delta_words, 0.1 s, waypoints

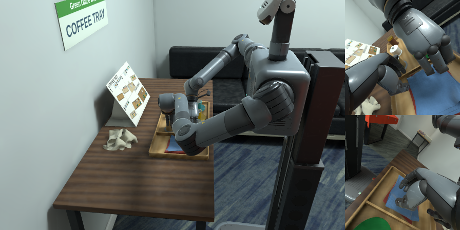R 101 773 1243, 4 100 -1, -14 -1 -99, 28, tips 17 24 123, 26 69 125, 6 69 124, -15 69 121. L -9 759 1240, 5 100 -1, -4 -1 -100, 28, tips 17 -25 123, 26 -69 124, 6 -69 125, -15 -69 121. Base. Camera 868, -1 49 87, 100 2 0

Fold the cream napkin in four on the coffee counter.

R left 8 up 19 near 5 cw 7 open 1t500499501i500501500m500500500r500500500 L left 24 up 11 near 25 ccw 2 open 1t500500501i500499500m500500500r500500500 B500500500
